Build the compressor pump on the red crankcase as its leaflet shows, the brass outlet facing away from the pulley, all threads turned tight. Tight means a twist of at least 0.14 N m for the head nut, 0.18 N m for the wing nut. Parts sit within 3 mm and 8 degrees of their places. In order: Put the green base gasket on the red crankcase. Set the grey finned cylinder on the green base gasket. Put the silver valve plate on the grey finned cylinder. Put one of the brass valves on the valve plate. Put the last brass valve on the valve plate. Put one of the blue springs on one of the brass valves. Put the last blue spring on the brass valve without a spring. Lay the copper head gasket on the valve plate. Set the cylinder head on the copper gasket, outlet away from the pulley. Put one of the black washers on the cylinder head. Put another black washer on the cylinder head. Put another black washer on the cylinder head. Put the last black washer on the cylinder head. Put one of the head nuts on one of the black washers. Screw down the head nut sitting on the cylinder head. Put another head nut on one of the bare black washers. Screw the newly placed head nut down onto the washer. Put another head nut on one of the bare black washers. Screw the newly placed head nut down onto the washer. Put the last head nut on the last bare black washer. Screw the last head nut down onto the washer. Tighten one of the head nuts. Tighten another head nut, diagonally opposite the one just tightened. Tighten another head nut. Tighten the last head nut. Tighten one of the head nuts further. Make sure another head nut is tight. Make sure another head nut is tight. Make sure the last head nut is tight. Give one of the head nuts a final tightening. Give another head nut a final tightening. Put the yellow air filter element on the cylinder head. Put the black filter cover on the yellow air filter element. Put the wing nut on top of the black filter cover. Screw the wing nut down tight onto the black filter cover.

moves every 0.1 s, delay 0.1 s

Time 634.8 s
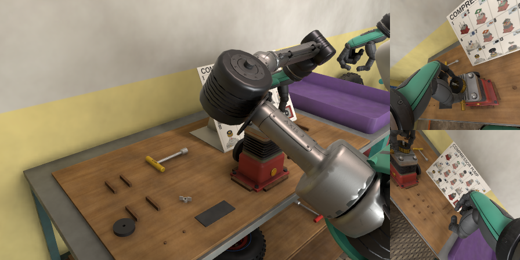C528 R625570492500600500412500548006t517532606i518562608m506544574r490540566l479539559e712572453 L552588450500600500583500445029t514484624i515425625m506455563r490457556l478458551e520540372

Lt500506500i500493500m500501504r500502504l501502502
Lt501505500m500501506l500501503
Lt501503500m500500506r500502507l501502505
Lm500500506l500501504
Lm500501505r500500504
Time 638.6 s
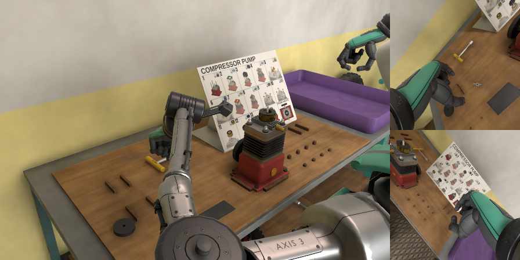C528 R625570492500600500412500548006t517532606i518562608m506544574r490540566l479539559e712572453 L485608411501600500537500407045t515495624i515412625m506456574r490460566l479460559e505572304

L455524473500512501500
L456524473500512500500
L460525476500511500500
L468526480500509501500
L481523488500506501500
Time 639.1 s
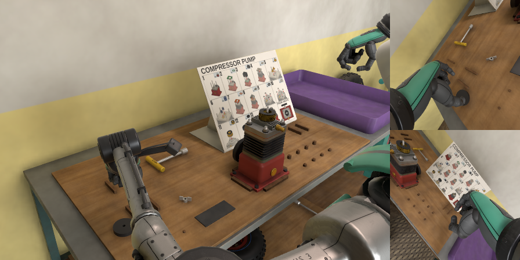C528 R625570492500600500412500548006t517532606i518562608m506544574r490540566l479539559e712572453 L462621398501600500518500402045t515495624i515412625m506456574r490460566l479460559e507575300

L494518495
L501510499
L503504500
hold
hold
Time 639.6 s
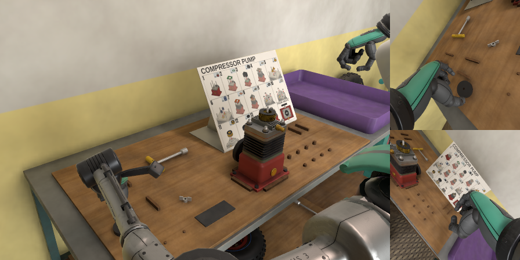C528 R625570492500600500412500548006t517532606i518562608m506544574r490540566l479539559e712572453 L458627395500600500514500401045t515495624i515412625m506456574r490460566l479460559e507576300

hold
L502505498
L503510496
L503517496
L503519497
L502517499
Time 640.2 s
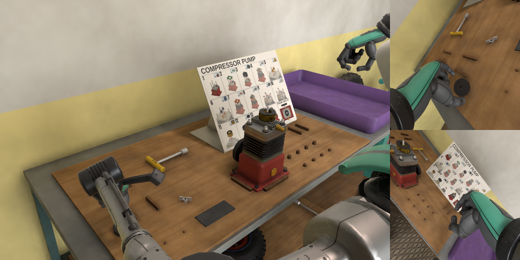C528 R625570492500600500412500548006t517532606i518562608m506544574r490540566l479539559e712572453 L459633394500600500515500401045t515495624i515412625m506456574r490460566l479460559e507576300

L502511499
L502505500
hold
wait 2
Lt500495500i500506500
hold
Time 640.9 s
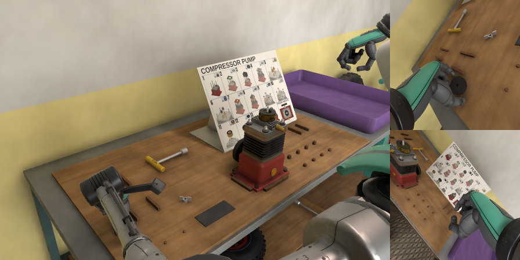C528 R625570492500600500412500548006t517532606i518562608m506544574r490540566l479539559e712572453 L459636394500600500515500401045t515494624i515412625m506456574r490460566l479460559e507577300

Lt500495500i500506500
Lt500496500i500506500
Lt500496500i500505500
Li500505500
Lt500497500i500505500
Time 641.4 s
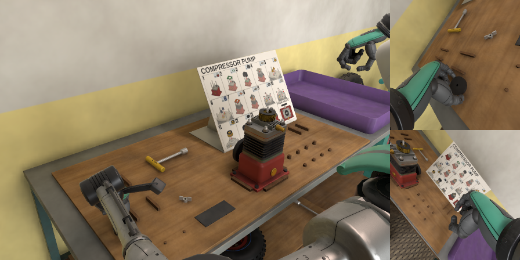C528 R625570492500600500412500548006t517532606i518562608m506544574r490540566l479539559e712572453 L459636394500600500515500401034t515488624i514421625m506456574r490460566l479460559e507577300

Lt501500500i500501500
Lt500495500i501505500m500500499r500500499
Lt501490499i502509499m500500497r500500497l500500498
Lt500488499i501511499
Lm500500497r500500497l501500497
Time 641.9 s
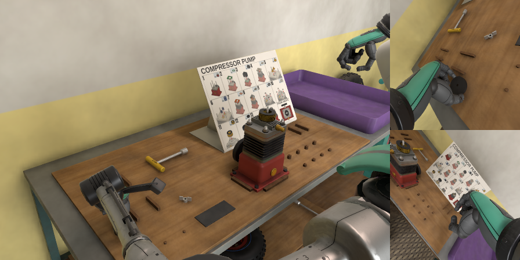C528 R625570492500600500412500548006t517532606i518562608m506544574r490540566l479539559e712572453 L459636394500600500515500401031t515486624i515423625m506456572r490460563l479460558e507577300

Lt500488498i501513498m500500497r500500497
Lm500500497l501500498
Lm500500497r500500497l500500498
hold
Lt501488499m500500497r500499497l500500498
hold
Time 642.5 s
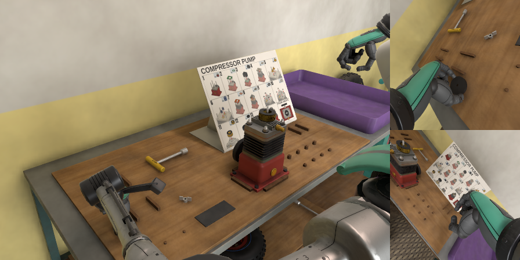C528 R625570492500600500412500548006t517532606i518562608m506544574r490540566l479539559e712572453 L459636394500600500515500401031t515486624i515424625m506456566r490460559l479460554e507577300

Lm500500497r500499498l500499498
hold
hold
Lm500499499r499499499l500499499
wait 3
L502500500
L502498500
L502496500
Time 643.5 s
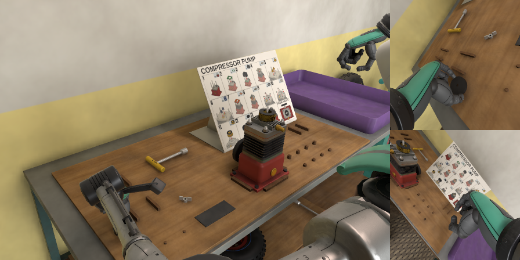C528 R625570492500600500412500548006t517532606i518562608m506544574r490540566l479539559e712572453 L459636394500600500515500401031t515486624i515424625m506455563r490458556l478458551e507577300

L502494500
L502490500
L504484501
L513476506
L525470512
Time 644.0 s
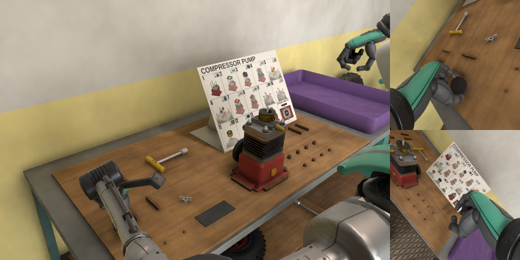C528 R625570492500600500412500548006t517532606i518562608m506544574r490540566l479539559e712572453 L459631394500600500515500401031t515486624i515424625m506455563r490458556l478458551e507576299

L535467518
L541467521
L544467522
L545467522
L545467523
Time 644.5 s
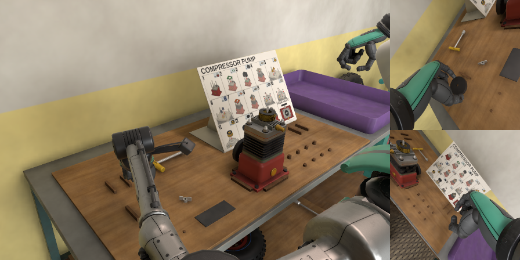C528 R625570492500600500412500548006t517532606i518562608m506544574r490540566l479539559e712572453 L477614404500600500515500401031t515486624i515424625m506455563r490458556l478458551e507574301

L545467524
L545468524e491488519
L545470524
L545471525
L546473526
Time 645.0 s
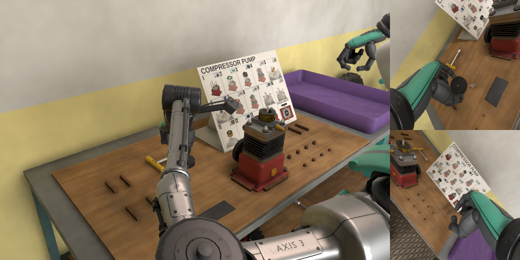C528 R625570492500600500412500548006t517532606i518562608m506544574r490540566l479539559e712572453 L499598416500600500514500401031t515486624i515424625m506455563r490458556l478458551e503568311

L546473527
L546474527e497481534
L547474527
L547474527
L547475528
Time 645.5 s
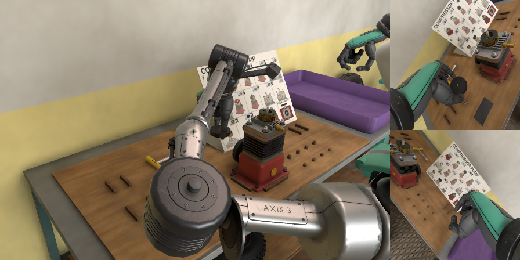C528 R625570492500600500412500548006t517532606i518562608m506544574r490540566l479539559e712572453 L522584429500600500514500401031t515486624i515424625m506455563r490458556l478458551e501558330

L547477529e508477539
L547482531
L546488532
L542496530
L535502526
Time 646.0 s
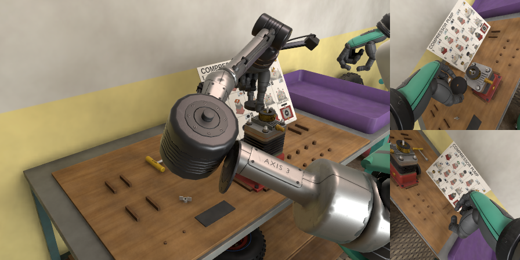C528 R625570492500600500412500548006t517532606i518562608m506544574r490540566l479539559e712572453 L545575445501600499514499401031t515486624i515424625m506455563r490458556l478458551e507547353

L522509516
L510512507
L503510501
hold
Lt502488499r500499499
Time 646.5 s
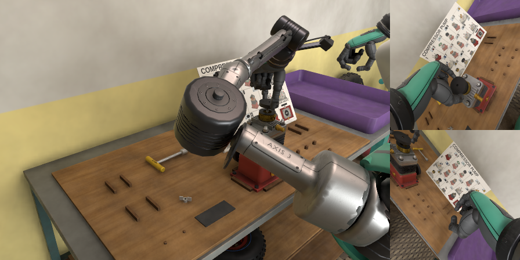C528 R625570492500600500412500548006t517532606i518562608m506544574r490540566l479539559e712572453 L552579450501600500514499401031t515486624i515424625m506455563r490458556l478458551e509548359

L502500500500500501500
hold
hold
hold
L501503500
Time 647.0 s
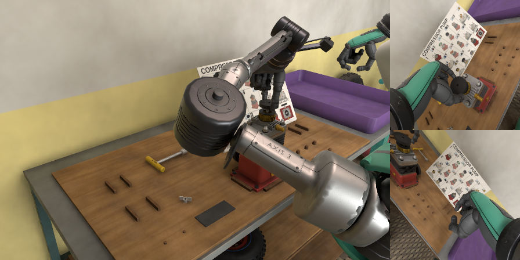C528 R625570492500600500412500548006t517532606i518562608m506544574r490540566l479539559e712572453 L552579450500600500514500401031t516486624i515424625m506455563r490457556l478458551e509547359

L500504501500499500500
L500504501
hold
hold
hold
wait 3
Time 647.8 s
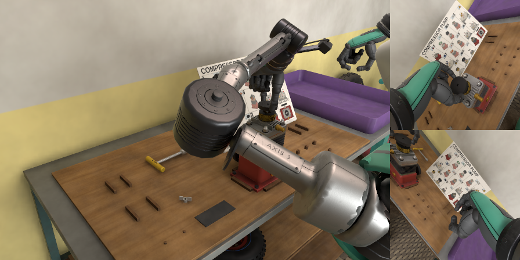C528 R625570492500600500412500548006t517532606i518562608m506544574r490540566l479539559e712572453 L551580451500600500515500401031t516486624i515424625m506455563r490457556l478458551e509548359

L502501500
L502503499
L502505499
L502506500t499488499
L502506500e496502492
L502506500
L501505500
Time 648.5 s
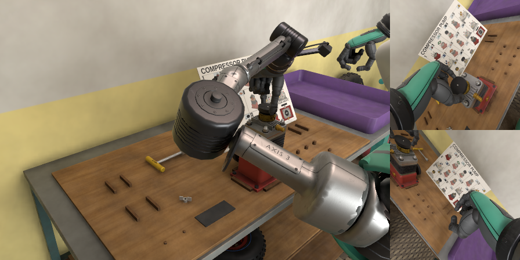C528 R625570492500600500412500548006t517532606i518562608m506544574r490540566l479539559e712572453 L552582450500600500515500401031t515486624i515424625m506455563r490457556l478458551e508548358

L501505500
L501505500
L502506500t501488498
L502505500
hold
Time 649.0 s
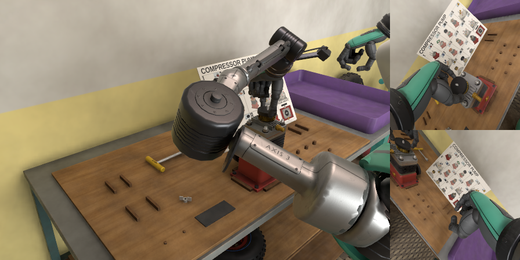C528 R625570492500600500412500548006t517532606i518562608m506544574r490540566l479539559e712572453 L552585450500600500515500401031t514486624i515424625m506455563r490457556l478458551e508549358

hold
Lt501491499i501509499
Lt500497500i500503500
Lt500501500i500499500
Lt500501500i500499500
Lt500502500i500498500
Lt500502500i500498500
Lt500505500i500494500m500500502r500501501l500501501
Li500493500m500501506r500501502
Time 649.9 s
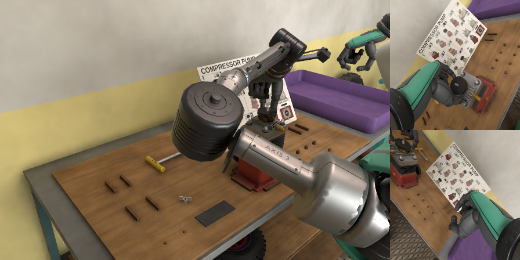C528 R625570492500600500412500548006t517532606i518562608m506544574r490540566l479539559e712572453 L552585450500600500515500401036t514489624i515420625m506455563r490457556l478458551e508549358

Li500495500r500500505l501502505
Lm500500506r500501504l501501504
Lm500500506r500501507l501502504
Lt500499500l500501504
L502500500r500501504
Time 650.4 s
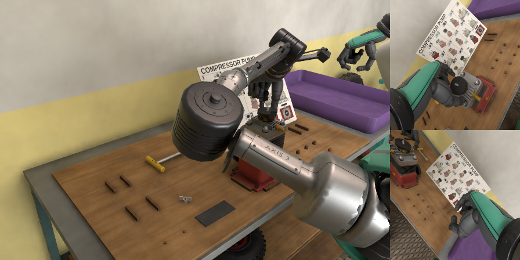C528 R625570492500600500412500548006t517532606i518562608m506544574r490540566l479539559e712572453 L552585450500600500515500401043t515493624i515414625m506456573r490459563l479461557e508549358

L502496500r500500502
L502491500r500500501
L502482500
L502476500l501500501
L501477500
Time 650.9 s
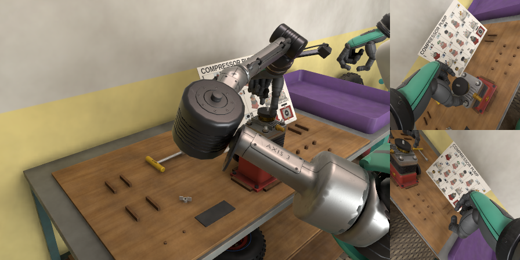C528 R625570492500600500412500548006t517532606i518562608m506544574r490540566l479539559e712572453 L552580451500600500515500401042t515492624i515414625m506456574r490460566l478461559e509547358

L502484499
L502492500
hold
hold
hold
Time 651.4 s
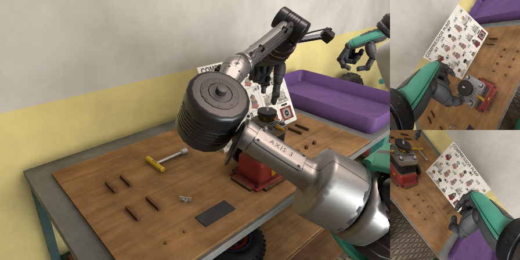C528 R625570492500600500412500548006t517532606i518562608m506544574r490540566l479539559e712572453 L552574451500600500515500401042t515492624i515414625m506456574r490460566l479461560e510545359

hold
L498504498500498500500t500495500i500505500
L494507496500495500500
L486514491500490500500t500495500i500505500
L479519488500486501500t500496500i500505500e490505477
L474524485500483500500t500497500
L472525484501481500500t500501500i500501500
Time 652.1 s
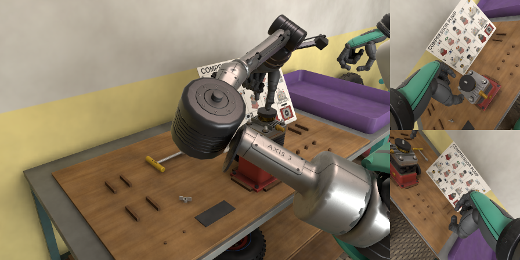C528 R625570492500600499412500548006t517532606i518562608m506544574r490540566l479539559e712572453 L544580447500600500530500405032t514486624i515422625m506456574r490460566l479461560e507547352

L470527483500480500500t501492499i501509499m500500499r500500499l500499499
L470527483500480501500t500499500i500501500m500500501r500501500l500499500
L470527483500481501500t501493499i501506499m500501500r500500499l500500499
L470527483500481501500t500502500i500496500m500500501r500500501l500500501
L470526483499480500500e494511481
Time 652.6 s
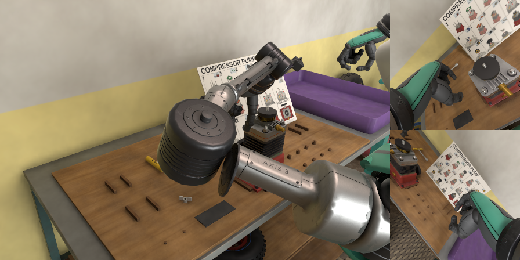C528 R625570492500600500412500548006t517532606i518562608m506544574r490540566l479539559e712572453 L529593438500600501560500420023t515480624i515428625m506457574r490460565l479461559e503553343

L471526483499480500500t500503501e495510482
L471526483500480500500e495512482
L470527483500480501500e495514484
L469527483500480501500
L470527483500480501500
